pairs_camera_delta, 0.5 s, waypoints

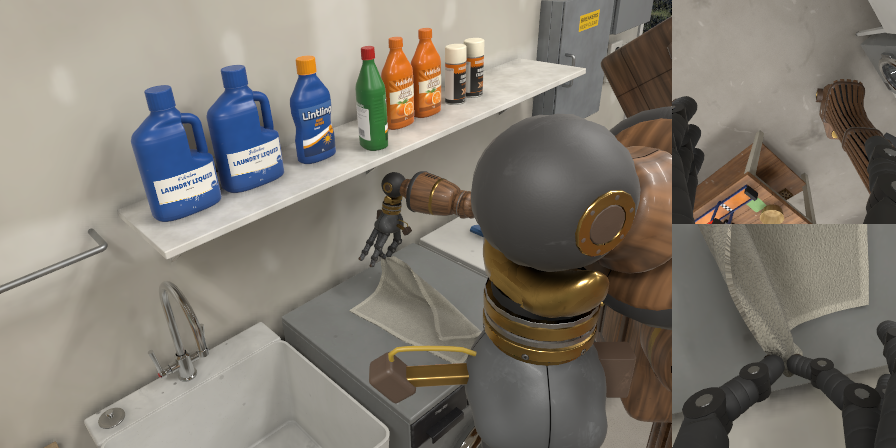R 161 95 1800, -6 91 41, -80 20 -56, 1, tips 0 -9 144, 23 78 145, 0 10 145, -23 84 143. L 127 186 393, 10 86 50, 10 -50 86, 126, tips 0 76 145, 23 -74 147, 0 -74 147, -23 -74 147. Camera 1129, -10 -86 -50

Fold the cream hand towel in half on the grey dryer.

R: position x=-43 y=+40 z=-36 rotation rx=-3.8 ry=-6.8 rz=-0.3 grip=-1 thumb thumb_x=+0 thumb_y=+14 thumb_z=-8 index index_x=+0 index_y=+0 index_z=+0 middle middle_x=+0 middle_y=-22 middle_z=-11 ring ring_x=+0 ring_y=+4 ring_z=-3 | L: position x=+0 y=+0 z=+0
